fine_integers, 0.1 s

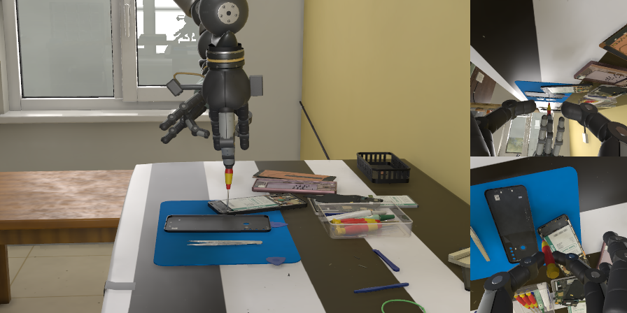R 362 46 801, 4 8 -100, 8 99 9, 5, tips 0 -12 144, 23 78 145, 0 11 146, -23 78 145. L 348 270 788, 0 -71 -71, 100 0 0, 29, tips 0 24 129, 23 -102 129, 0 -23 131, -23 -103 129. Base. Camera 321 -1054 1051, 4 97 -22, 100 -4 0
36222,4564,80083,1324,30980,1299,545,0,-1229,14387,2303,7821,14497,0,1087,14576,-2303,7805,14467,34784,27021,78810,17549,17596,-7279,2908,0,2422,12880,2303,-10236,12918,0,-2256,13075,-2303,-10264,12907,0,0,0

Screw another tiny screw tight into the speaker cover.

36227,4372,80112,5981,30231,1222,0,0,723,13408,2303,7789,14511,0,-1803,12901,-2303,7830,14463,34819,27009,78809,17560,17608,-7267,2910,0,2410,12885,2303,-10162,13002,0,-2267,13067,-2303,-10256,12916,-1,0,-1
